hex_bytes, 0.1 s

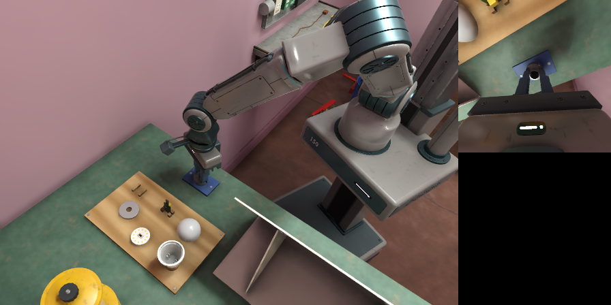R -14 700 530, 1 100 1, -53 0 84, 21. Camera 738, 6 75 66, 100 -9 0

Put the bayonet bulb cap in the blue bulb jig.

800800800800800800B41
